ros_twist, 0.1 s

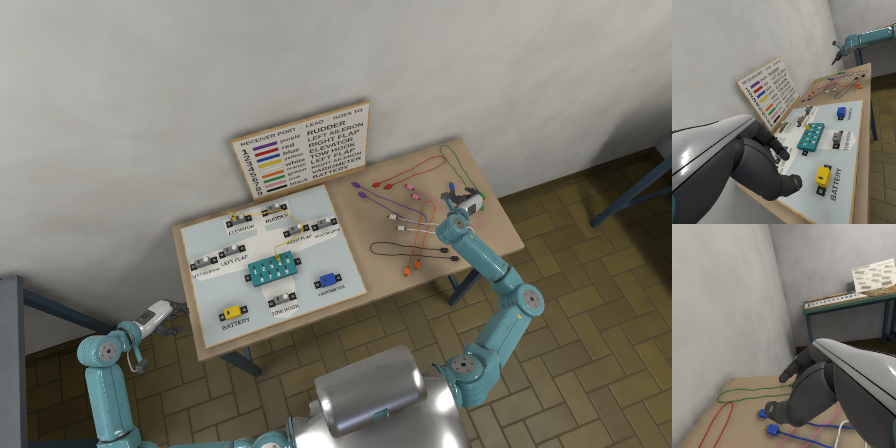R 621 -522 144, 81 -14 -57, -16 -99 0, 20, tips 15 22 124, 16 70 125, 6 44 75. L 470 392 242, -4 -31 -95, -76 63 -17, 15, tips 15 -26 124, 15 -68 125, 7 -44 74. Base. Camera 93 70 1356, 41 -12 -90, -33 -94 -2

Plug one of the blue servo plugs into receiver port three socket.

right_twist: {linear: {x: 0.000, y: 0.016, z: -0.217}, angular: {x: 0.00, y: 0.00, z: -0.14}}
right_gripper: {position: 0.020}
right_thumb: {thumb_x: 0.000, thumb_y: 0.000, thumb_z: 0.000}
right_index: {index_x: 0.000, index_y: 0.000, index_z: 0.000}
right_middle: {middle_x: 0.000, middle_y: 0.000, middle_z: 0.000}
left_twist: {linear: {x: 0.000, y: 0.000, z: 0.000}, angular: {x: 0.00, y: 0.00, z: 0.00}}
left_gripper: {position: 0.015}
left_thumb: {thumb_x: 0.000, thumb_y: 0.000, thumb_z: 0.000}
left_index: {index_x: 0.000, index_y: 0.000, index_z: 0.000}
left_middle: {middle_x: 0.000, middle_y: 0.000, middle_z: 0.000}
cmd_vel: {linear: {x: 0.000, y: 0.000}, angular: {z: 0.00}}
